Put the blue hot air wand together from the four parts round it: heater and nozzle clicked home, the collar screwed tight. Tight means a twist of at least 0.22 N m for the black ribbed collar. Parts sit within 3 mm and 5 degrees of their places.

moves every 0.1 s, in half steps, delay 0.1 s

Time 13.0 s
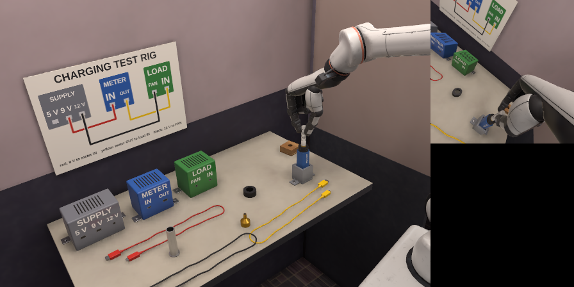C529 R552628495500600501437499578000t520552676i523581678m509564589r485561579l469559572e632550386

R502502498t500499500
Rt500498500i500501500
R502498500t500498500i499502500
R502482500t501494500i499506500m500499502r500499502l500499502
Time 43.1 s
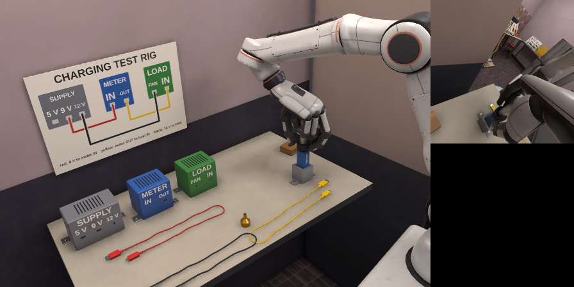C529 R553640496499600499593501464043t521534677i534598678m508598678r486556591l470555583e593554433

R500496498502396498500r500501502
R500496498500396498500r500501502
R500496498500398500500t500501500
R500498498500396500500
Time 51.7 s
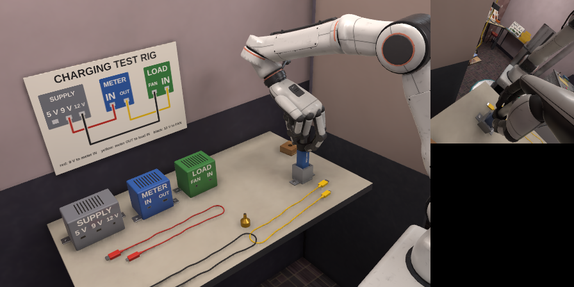C529 R553640496501600502567500426028t522540676i534589678m508590678r486561579l469559572e592557438

R501500496499592504500
R500498498499582504500t501519495m500489496
R500496498499566506500
R500498498499548506500
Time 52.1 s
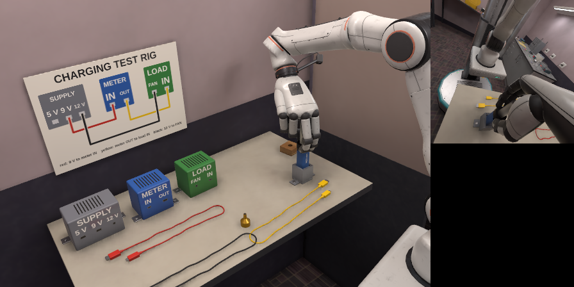C529 R553641496502600500509500400028t522540676i534589678m509590678r486561579l469559572e596557442

R500498498501524504500
R500496500501508504500
Rt501516496i499493498m500490497
Rt500514497i499494499m500491497
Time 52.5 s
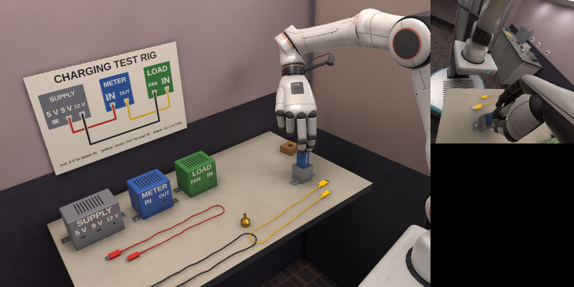C529 R553641496501600500493500400028t522540676i534589678m509590678r486561579l469559572e599556441

Rt500510498i499496499m500493498
Rt500504499i499498499m500498499
R500496498500498500500t501500500i500501500m499500500
R500496498500494500500t500499500i500501500m500501500
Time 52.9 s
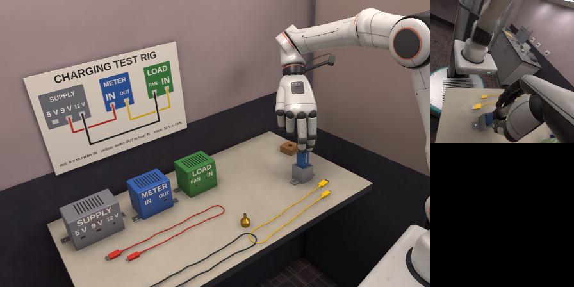C529 R553640496500600500493500400030t521539677i534589678m509591678r486561579l469559572e599556441

R500498498500490500500t500499500i500502500m500502500
R502498498500472500500t500498500i500502500m500502500
R502498500500452500500t500495500i500507500m500507500r500499502l500499502
R500498500500432500500m500506499
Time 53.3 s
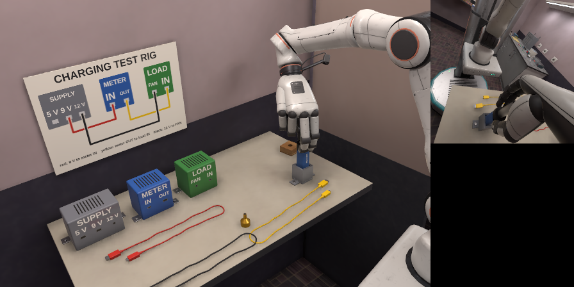C529 R553640496500600500509500400035t522537677i534592678m509594679r486561579l469559572e598556442

R500500500500416498500t500499500m500504499r500497509l501497507
R500500498500406498500r500498506l501498504
R500500498500400498500r500497506l501498508
R500498500501398496500r500498505
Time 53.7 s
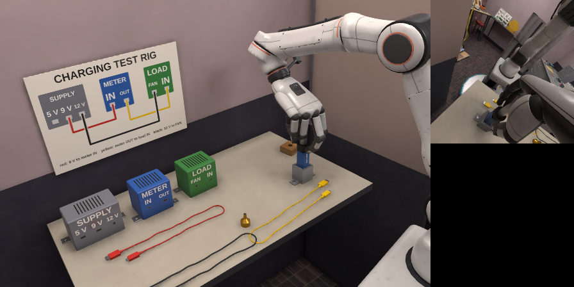C529 R553640496498600500567501426043t522534677i534598678m509599678r486558587l469556578e593557440

R500498500501398496500l501499506
R500498498500396498500r500500503
R502498498500398498500r500501502
R500498498502396498500r500501502
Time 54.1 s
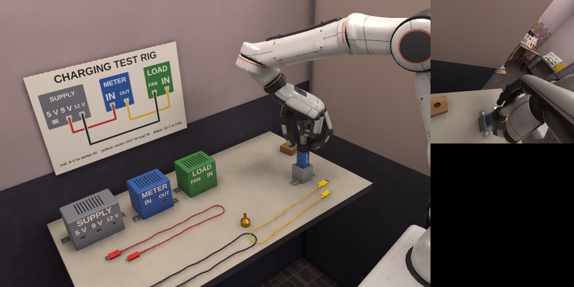C529 R553640496499600499600501493042t522535677i534598678m509599678r486556592l470555585e594553429

R500498498502396498500
R500496498502398498500
R500498498502398500500
R500498498502398502500
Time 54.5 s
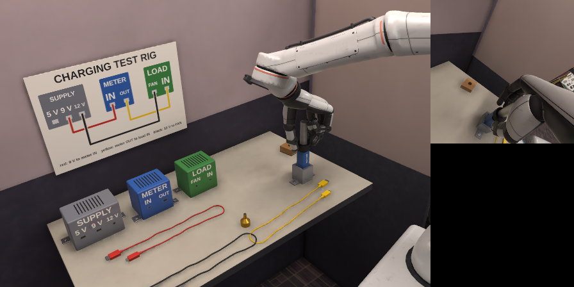C529 R553640496500600499576500565042t522535677i534598678m509599678r486557593l470555585e608548415

R500498498502398502500
R501496496502402502500
R503498497502410502500
R502498498502422502500
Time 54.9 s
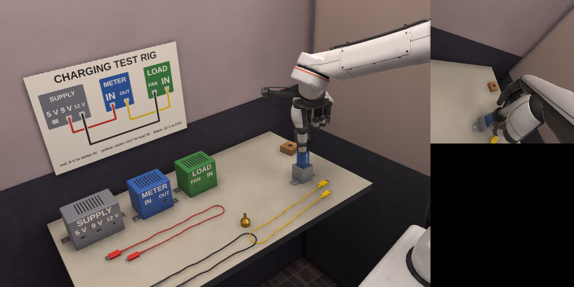C529 R552640496501600499511501599042t522535677i534598678m509599678r486557593l470555585e627547400

R502498498502436502500
R502498500501446504500
R502498500501456504500
R502498500502460502500
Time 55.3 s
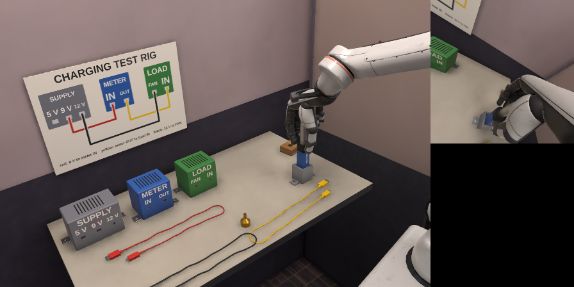C529 R552640496501600499461501592042t522535677i534598678m509599678r486557593l470555585e632549390

R502498500502464502500
R502498500500466502500
R500500500500466502500
R500500500500466502500
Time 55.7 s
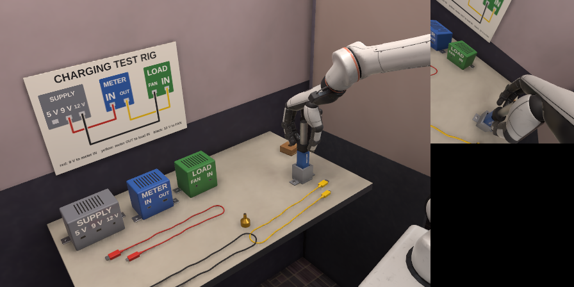C529 R553640496501600500440501580042t522535677i534598678m509599678r486557593l470555585e631549389

R502500500500466502500
R502498500500462502500
R502498500498460502500
R500500500498456502500
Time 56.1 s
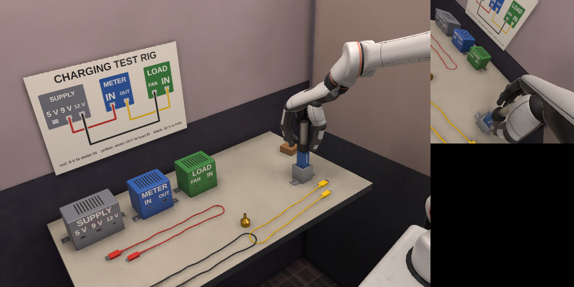C529 R553640496501600501418500557042t522535677i534598678m509599678r486557593l470555585e626548391

R500500502498450502500
R502502500498444502500
R502500500498440502500
R502500500498434502500
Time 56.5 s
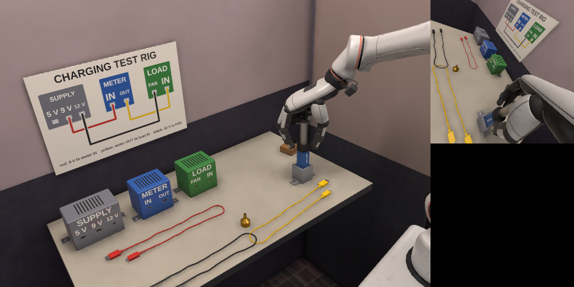C529 R553640496500600501403500525042t522535677i534598678m509599678r486557593l470555585e622547398

R502500500496426499500
R500502500496420499500
R502502502496416499500
R502502500496414499500
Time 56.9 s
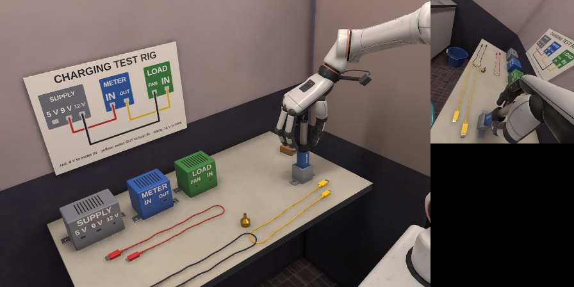C529 R553640496499600502405500468042t522535677i534598678m509599678r486557593l470555585e616547414

R502500500497416497500
R500500500495430497500
R500502500495450497500
R500502500497474497500
